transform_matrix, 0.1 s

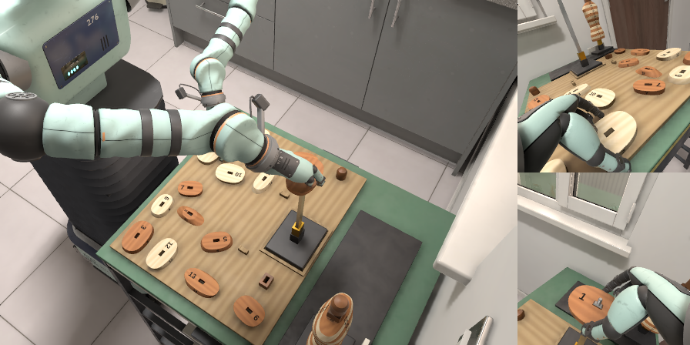R 656 0 285, 0 45 -89, 100 1 0, 33, tips 12 8 104, 13 70 105, 5 38 53. L 334 104 25, -9 -45 -89, -98 20 0, 47, tips 12 1 105, 13 -80 105, 5 -37 62. Base. Camera 856 -448 983, -32 48 -82, 83 55 -1
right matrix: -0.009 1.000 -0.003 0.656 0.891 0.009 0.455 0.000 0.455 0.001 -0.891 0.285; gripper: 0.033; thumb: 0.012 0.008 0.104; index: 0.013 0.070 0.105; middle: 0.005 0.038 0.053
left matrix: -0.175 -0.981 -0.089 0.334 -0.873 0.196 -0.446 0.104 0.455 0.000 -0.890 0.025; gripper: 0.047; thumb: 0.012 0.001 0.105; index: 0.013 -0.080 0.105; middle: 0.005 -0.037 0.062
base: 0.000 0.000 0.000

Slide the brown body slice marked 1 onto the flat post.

right matrix: -0.009 1.000 -0.003 0.657 0.891 0.009 0.455 0.000 0.455 0.001 -0.891 0.247; gripper: 0.018; thumb: 0.013 0.025 0.102; index: 0.014 0.053 0.103
left matrix: -0.175 -0.981 -0.088 0.334 -0.873 0.196 -0.446 0.104 0.455 -0.001 -0.891 0.025; thumb: 0.012 0.002 0.105; index: 0.013 -0.080 0.106; middle: 0.005 -0.037 0.061
